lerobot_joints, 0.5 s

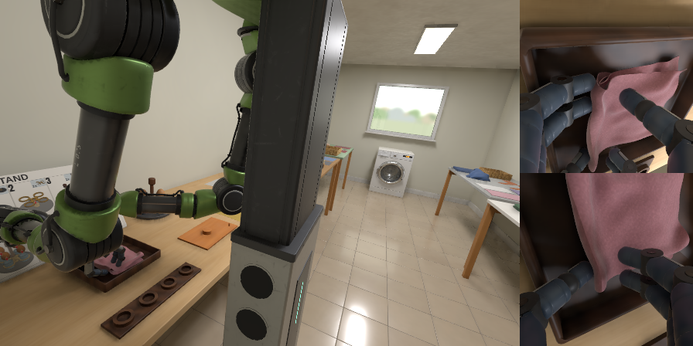R joints -46 3 91 4 -76 135, 400 37 855, 14 -42 -90, -9 -91 41, 21, tips 0 -20 145, 12 19 146, -12 19 146. L joints -3 13 69 65 -89 89, 504 37 855, -14 -42 -90, 0 -91 42, 21, tips 0 20 145, 12 -18 146, -12 -18 146. Torso joints 728. Base. Camera -245 466 1381, 37 -89 -26, -90 -41 11
{"right_j1.pos": -45.7, "right_j2.pos": 2.8, "right_j3.pos": 91.5, "right_j4.pos": 3.8, "right_j5.pos": -76.5, "right_j6.pos": 135.3, "right_grip.pos": 17, "right_thumb_x.pos": 0.0, "right_thumb_y.pos": -19.5, "right_thumb_z.pos": 145.5, "right_index_x.pos": 11.5, "right_index_y.pos": 18.6, "right_index_z.pos": 146.2, "right_middle_x.pos": -11.5, "right_middle_y.pos": 18.7, "right_middle_z.pos": 146.2, "left_j1.pos": -3.3, "left_j2.pos": 12.7, "left_j3.pos": 69.2, "left_j4.pos": 65.2, "left_j5.pos": -89.5, "left_j6.pos": 89.2, "left_grip.pos": 17, "left_thumb_x.pos": 0.0, "left_thumb_y.pos": 20.3, "left_thumb_z.pos": 145.2, "left_index_x.pos": 11.5, "left_index_y.pos": -18.0, "left_index_z.pos": 146.5, "left_middle_x.pos": -11.5, "left_middle_y.pos": -18.3, "left_middle_z.pos": 146.2, "t1.pos": 727.8, "forward.pos": 0.0, "left.pos": 0.0, "turn_left.pos": 0.0}

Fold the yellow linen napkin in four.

{"right_j1.pos": -46.7, "right_j2.pos": 3.4, "right_j3.pos": 93.7, "right_j4.pos": 3.4, "right_j5.pos": -79.2, "right_j6.pos": 136.5, "right_grip.pos": 16, "right_thumb_x.pos": 0.0, "right_thumb_y.pos": -19.6, "right_thumb_z.pos": 145.5, "right_index_x.pos": 11.5, "right_index_y.pos": 18.8, "right_index_z.pos": 146.4, "right_middle_x.pos": -11.5, "right_middle_y.pos": 17.9, "right_middle_z.pos": 146.2, "left_j1.pos": -2.3, "left_j2.pos": 12.3, "left_j3.pos": 72.7, "left_j4.pos": 65.1, "left_j5.pos": -91.7, "left_j6.pos": 91.7, "left_grip.pos": 16, "left_thumb_x.pos": 0.0, "left_thumb_y.pos": 18.9, "left_thumb_z.pos": 145.1, "left_index_x.pos": 11.5, "left_index_y.pos": -19.2, "left_index_z.pos": 146.6, "left_middle_x.pos": -11.5, "left_middle_y.pos": -18.2, "left_middle_z.pos": 146.4, "t1.pos": 727.8, "forward.pos": 0.0, "left.pos": 0.0, "turn_left.pos": 0.0}
